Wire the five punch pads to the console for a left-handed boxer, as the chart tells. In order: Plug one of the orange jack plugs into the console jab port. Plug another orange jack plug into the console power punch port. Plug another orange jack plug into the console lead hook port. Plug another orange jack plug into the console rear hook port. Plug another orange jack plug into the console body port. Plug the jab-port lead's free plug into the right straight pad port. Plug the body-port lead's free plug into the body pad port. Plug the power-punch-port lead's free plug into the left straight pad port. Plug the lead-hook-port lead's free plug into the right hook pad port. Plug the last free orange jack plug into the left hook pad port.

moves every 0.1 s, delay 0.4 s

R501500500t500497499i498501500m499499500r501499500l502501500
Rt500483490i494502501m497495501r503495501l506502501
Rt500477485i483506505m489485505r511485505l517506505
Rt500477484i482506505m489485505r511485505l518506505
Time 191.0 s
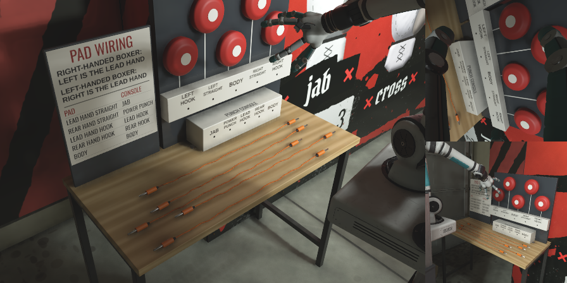C534 R557619558431554548542476588158t500410647i585472647m553573647r447573647l415472647e633551438

Rt500485488i482506504m489485504r511485504l518506504
Ri482506502m489485502r511485502l518506502
Ri482506501m489485501r511485501l518506501
Ri482506500m489485500r511485500l518506500
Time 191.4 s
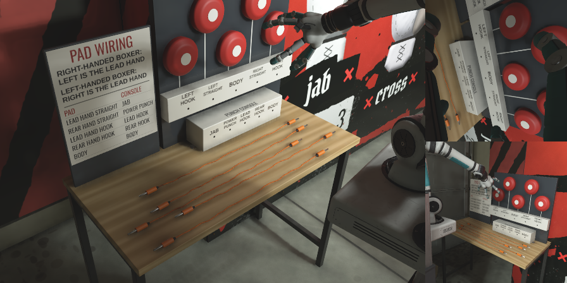C534 R558619558431554548542476588158t500389634i573477650m545562650r455562650l427477650e633551438

Ri482506499m489485499r511485499l518506499
Ri483506498m489485498r511485498l517506498
Ri483505497m491488497r509488497l517505497
Ri485505497m494491497r506491497l515505497
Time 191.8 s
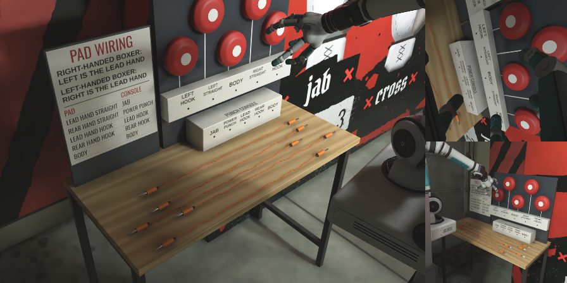C534 R558619558431554548542476588137t500381627i552483652m532545652r468545652l448483652e633551438

Ri486504497m496494497r504494497l514504497
Ri487504497m497495497r503495497l513504497
hold
R501499501
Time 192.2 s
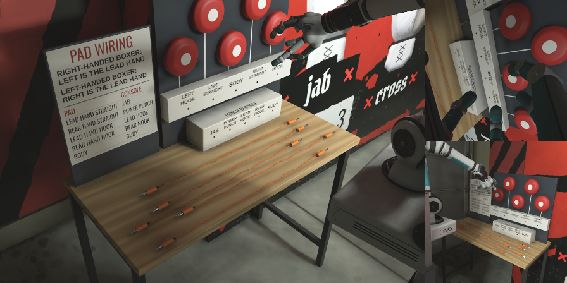C534 R558619558431554548542476588111t500381627i532490650m521529650r479529650l468490650e633551438

hold
hold
hold
B504499500
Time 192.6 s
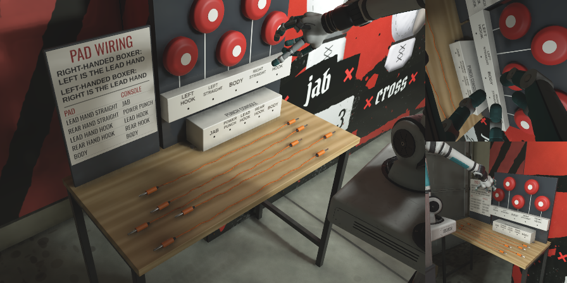C534 R558619558431554548542476588104t500381627i520493647m519525647r481525647l480493647e633551438

B514497500
B526495500
B536493500
B542491500
B544491500
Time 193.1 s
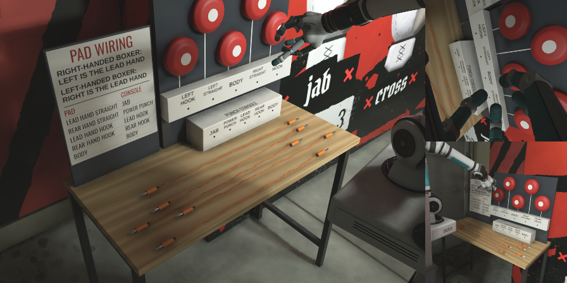C534 R557619558431554548542476588104t500381627i519494647m518525647r482525647l481494647e631551440

R502499500 B540491500
B533493500
B522496500
hold
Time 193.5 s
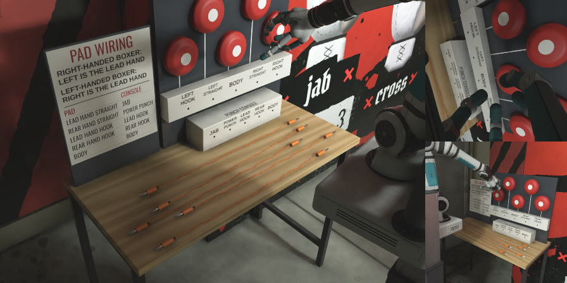C534 R547619573431554548542476588104t500381627i519494647m518525647r482525647l481494647e621551454

hold
hold
hold
hold
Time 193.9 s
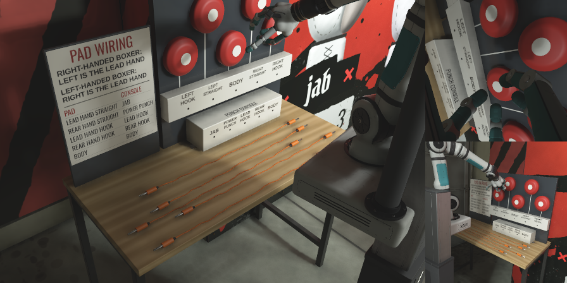C534 R540620584431555548542476588104t500381627i519494647m518525647r482525647l481494647e615551462

hold
hold
hold
R505508507497502498500
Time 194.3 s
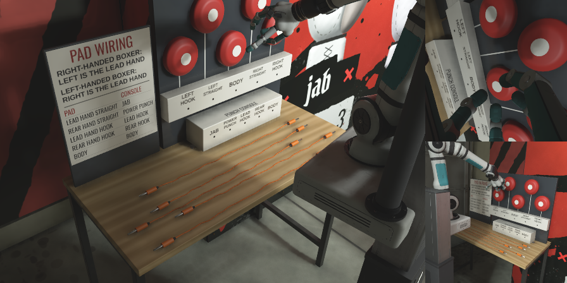C534 R540619582431554548542476588104t500381627i519494647m518525647r482525647l481494647e615551462

R509519515494504495500
R513531524491506493500
R517540530489508491500
R521546534488510489500
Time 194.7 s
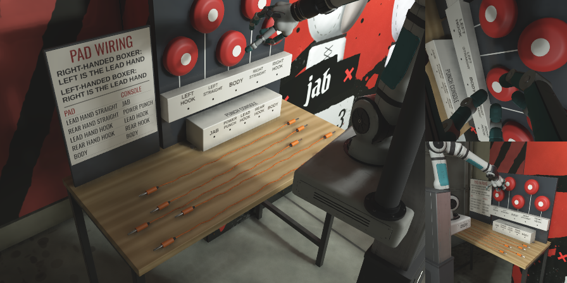C534 R541621583432556548542477588104t500381627i519494647m518525647r482525647l481494647e615551464

R524548534489511488500
R526549533490511488500
R527549532491511489500
R528549531492511489500
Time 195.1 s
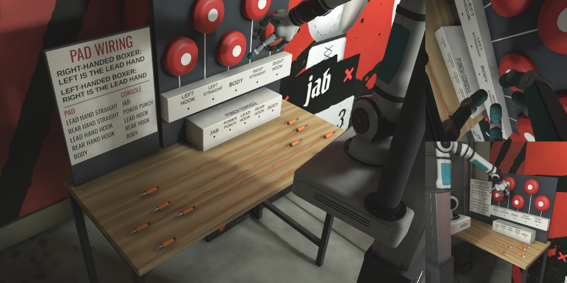C534 R547635594444569545548483586104t500381627i519494647m518525647r482525647l481494647e609549480

R529548530493511489500
R529549529495510489500
R529550527496510490500
R529551525497510490500
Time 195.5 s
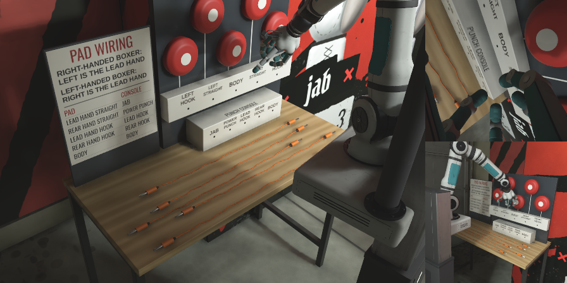C534 R558657608464584541559487580104t500381627i519494647m518525647r482525647l481494647e603553502

R529551524498510491500
R529552523498509492500
R528552521499508492500
R526551517499507493500
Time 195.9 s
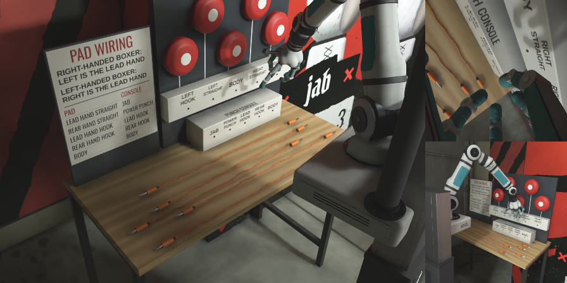C534 R571680621483591537568484571104t500381627i519494647m518525647r482525647l481494647e600562522

R522547514500506494500
R517535510501504495500
R511523505501503497500
R506510502
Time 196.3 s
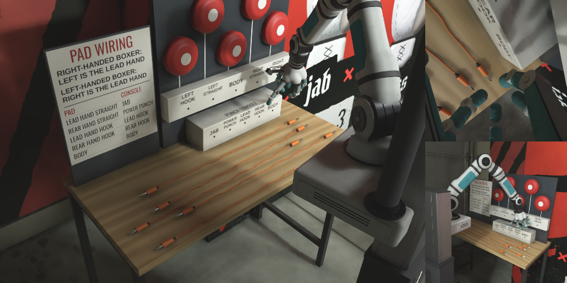C534 R584704631499594535574477563104t500381627i519494647m518525647r482525647l481494647e598575540

R502502500
hold
hold
hold
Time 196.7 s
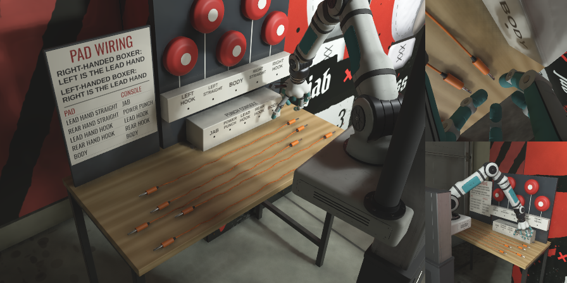C534 R590718635507594534576473559104t500381627i519494647m518525647r482525647l481494647e598583547

hold
R500498498
hold
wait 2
R496506496494500500500
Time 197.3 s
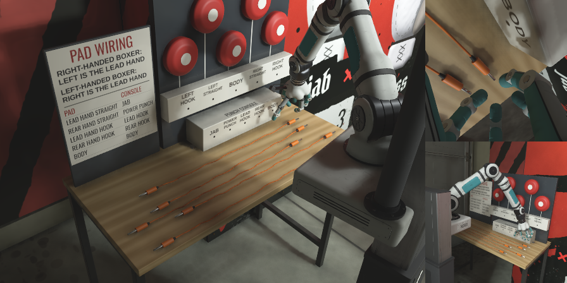C534 R590718636507593535576473558104t500381627i519494647m518525647r482525647l481494647e598583547

R492513494488500501500
R488522492482501503500
R486527490479501503500
R488526491484500503500
R493521495491500502500
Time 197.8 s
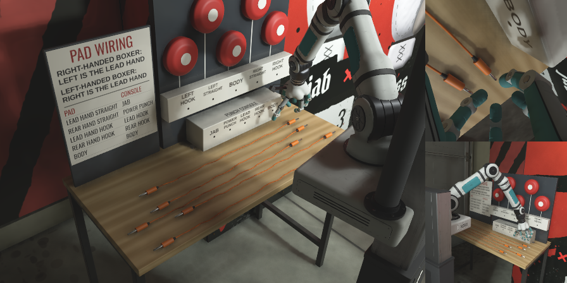C534 R589720634507595529576476560104t500381627i519494647m518525647r482525647l481494647e597586549

R498512497496500501500
hold
hold
R501504499
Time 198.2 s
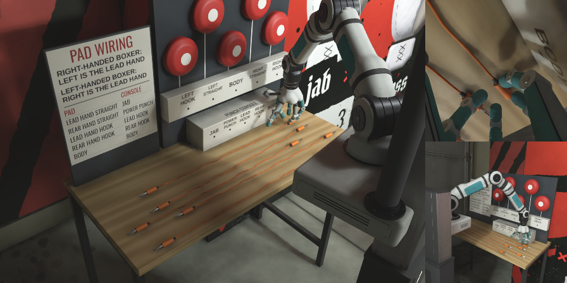C534 R584731631503600504577495563104t500381627i519494647m518525647r482525647l481494647e595598556

R502508500
R502506500
hold
hold
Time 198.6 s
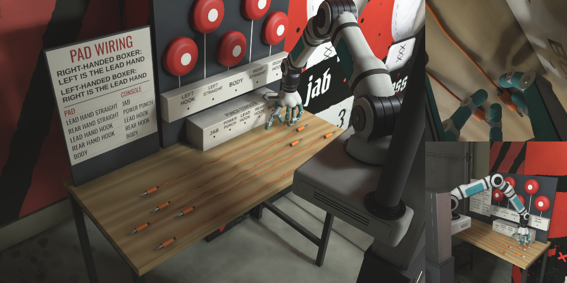C534 R584734630503600502578496563104t500381627i519494647m518525647r482525647l481494647e595600557

hold
Ri493502500m495494501r505494501l507502500
hold
Ri493502500m495494501r505494501l507502500
Rm495493499r505493499
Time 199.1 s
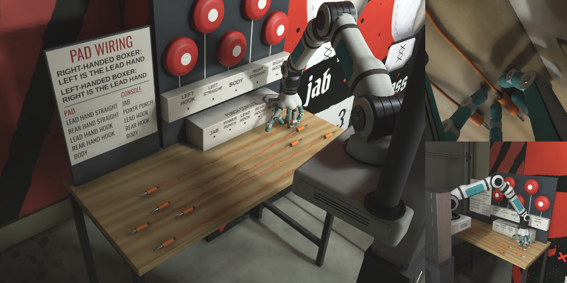C534 R584736630503600502578496563104t500381627i519494647m518525647r482525647l481494647e595601558

Rm493491497r507491497
Rm492491496r508491496
Rm489492495r511492495
Rm487494495r513494495
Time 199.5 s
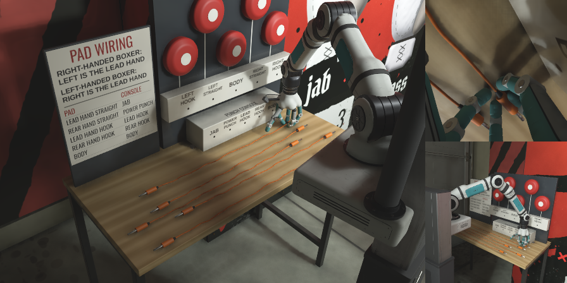C534 R584736630503600502578496563095t500381627i513496647m515519648r485519648l487496647e595601558

Rm485497495r515497495
Rm485499494r515499494
hold
hold
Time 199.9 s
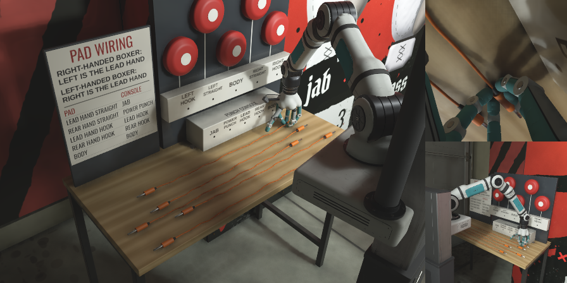C534 R584736630503600502578496563086t500381627i512496647m513511647r487511647l488496647e595601558

hold
hold
R500498499
R500496498
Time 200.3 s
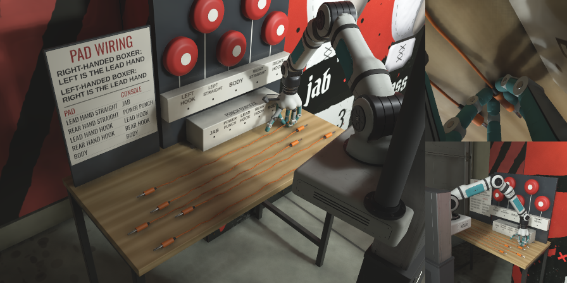C534 R584736630503600502578496563086t500381627i512496647m513512646r487512646l488496647e595601558

R501490497
R502484496
R503479495
R503478495
R502486496
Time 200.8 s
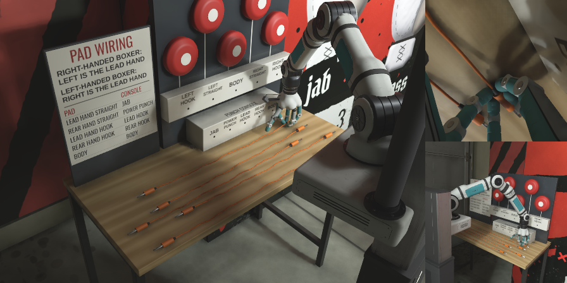C534 R584735630503600502578496563086t500381627i512496647m513512646r487512646l488496647e595600557

R500495498
hold
hold
R494497491502495500500
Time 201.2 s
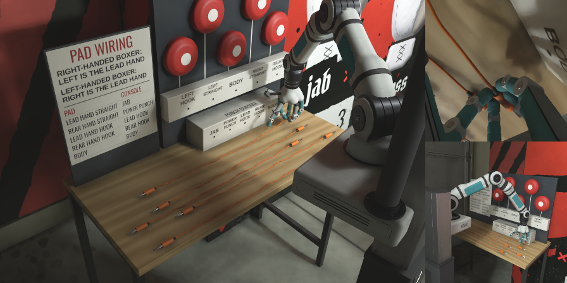C534 R585727629503600503577496563086t500381627i512496647m513512646r487512646l488496647e596594554

R487495482504488500500
R478492472506482500500
R472492464508477499500
R468492459509473499500
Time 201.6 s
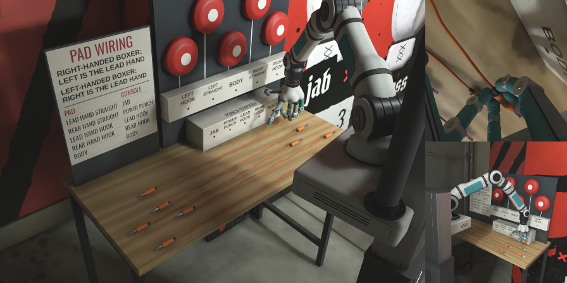C534 R585727628503600503577496564086t500381627i512496647m513512646r487512646l488496647e596593553

R466492457508471499500
R465492457508471499500
R464493457507471500500
R463495457506471500500
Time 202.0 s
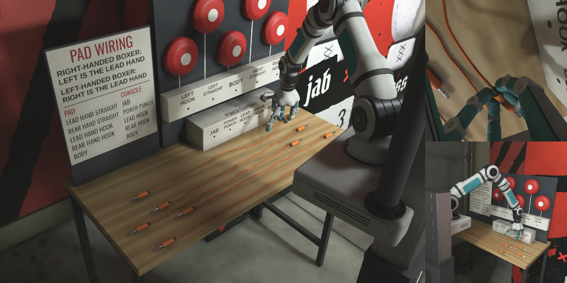C534 R572724613501599515550486586086t500381627i512496647m513512646r487512646l488496647e590581543

R462497457505471499500
R459499457504470498500
R457501458502470498500
R456503459500471497500
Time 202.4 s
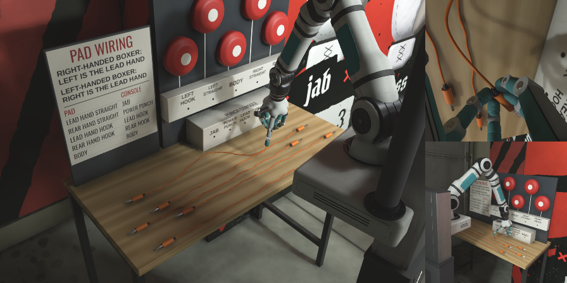C534 R556721595493597525508475597086t500381627i512496647m513512646r487512646l488496647e584573532

R455504462499472496500
R456506473494477494500
R460507486489483491500
R469506496489490491500
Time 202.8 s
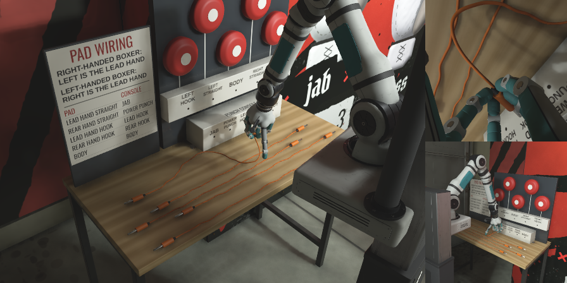C534 R537721576485596524464472589086t500381627i512496647m513512646r487512646l488496647e575570524

R480504501491495493500
R491501501
hold
hold
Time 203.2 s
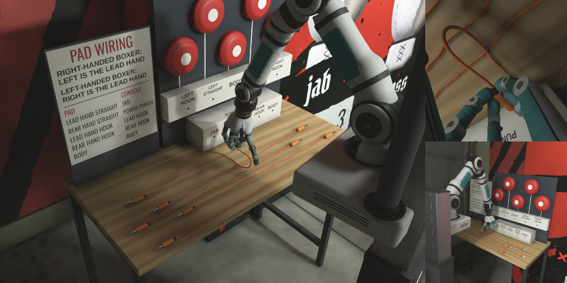C534 R520724568493599509438488578086t500381627i512496647m513512646r487512646l488496647e565576523

hold
R501499500500500500500
hold
R501500501
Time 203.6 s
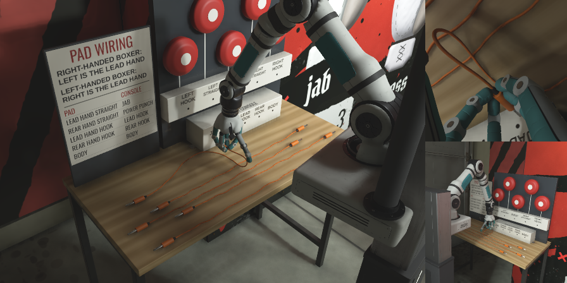C534 R518725568496600505437494577086t500381627i512496647m513512646r487512646l488496647e563579524

R502500507
R503501513500501500500
R502501515501502500500
R500501515
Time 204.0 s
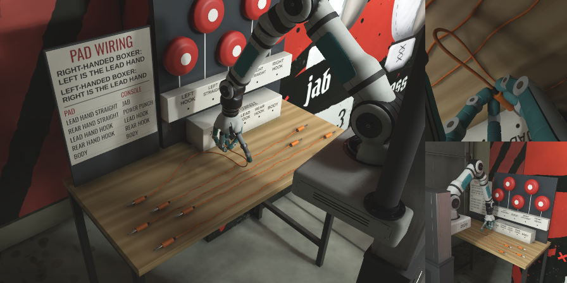C534 R518725568496600505437494577086t500381627i512496647m513512646r487512646l488496647e563579524

R498500511
R497499508501500501500
R497500505505500504500
R498500503509500507500
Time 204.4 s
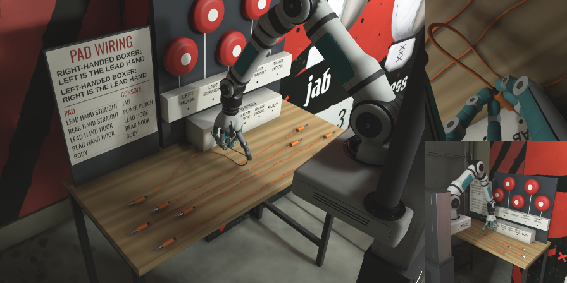C534 R518725574496600506438493578086t500381627i512496647m513512646r487512646l488496647e563581527

R499500502510500508500
R499500503510500508500
R498501504509500507500
R497500504508500506500
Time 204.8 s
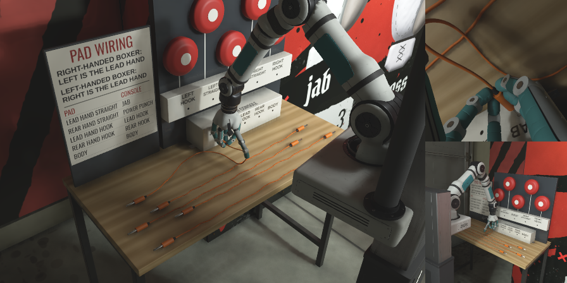C534 R516726577492599510438487578086t500381627i512496647m513512646r487512646l488496647e563581527

R499500502505500504500
R501501499502500502500i500502499m497507502r504507502l500502499
R502501498i500503499m495511502r505510502l500503499
Ri499504498m494513502r506512502l501504498
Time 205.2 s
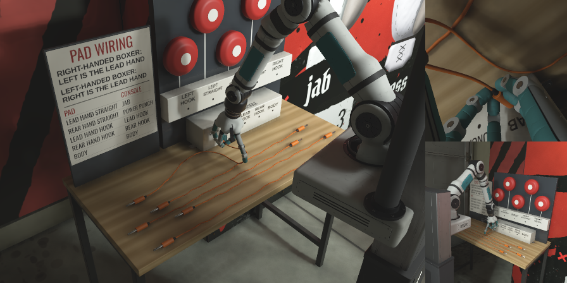C534 R515727579482595524441470575085t500381627i512495647m513511645r487511646l488495647e563579526

R501499500i500501500m493511502r508511501l500501500
Ri500499500m491507500r510507499l500499500
Ri500498501m489500498r512501497l500497501
Ri507496500m496511499r504511499l493496500
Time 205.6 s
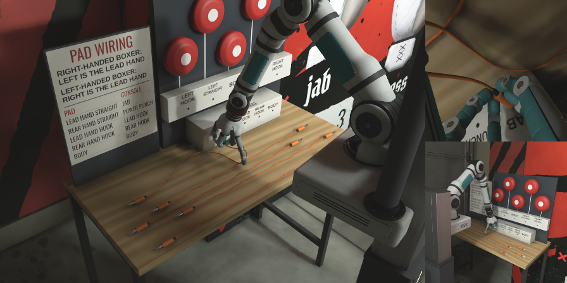C534 R515727578479594527442466574092t500381627i512498646m513517648r487517648l488498646e563579526

Rm497512499r502512499
Ri507497500m497511499l493498500
Rm501509499r499510500
Rm503502500r497502502
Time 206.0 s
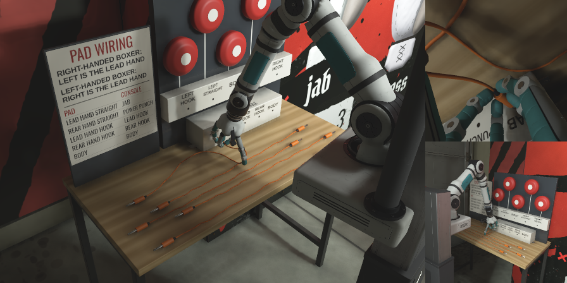C534 R515727578479594527442466574094t500381627i512497646m512520649r487520648l488496647e564579526

Rm506495500r495494502
Rm504492501r496489501
Rm502494500r499492499
Rm500497499r500497498
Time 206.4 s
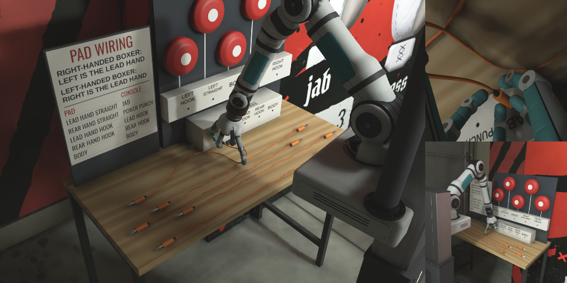C534 R515727579479594527442466574108t500381627i519494646m513531648r487532648l481494646e563579526

Rm500499499r500501498
hold
Rm501501499r500502499
hold
